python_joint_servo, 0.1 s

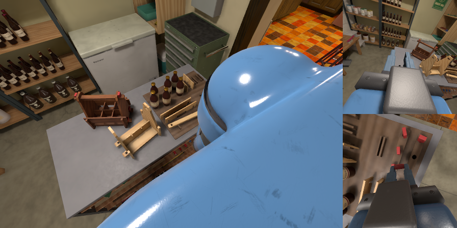R joints 63 11 92 -4 -77 10, 302 -687 117, 14 -42 -90, -96 -30 -1, 24. L joints 96 -6 143 100 -109 -40, 270 403 445, 96 -24 -13, -24 -97 5, 26. Torso joints 826. Base. Camera 78 -50 878, 37 -39 -84, -72 -69 0
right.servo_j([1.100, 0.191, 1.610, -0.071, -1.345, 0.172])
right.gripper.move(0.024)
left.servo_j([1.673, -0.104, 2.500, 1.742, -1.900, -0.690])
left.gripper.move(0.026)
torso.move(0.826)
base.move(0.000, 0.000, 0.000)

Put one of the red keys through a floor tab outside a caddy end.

right.servo_j([0.987, 0.173, 1.710, -0.118, -1.433, 0.295])
right.gripper.move(0.000)
left.servo_j([1.674, -0.104, 2.501, 1.744, -1.901, -0.690])
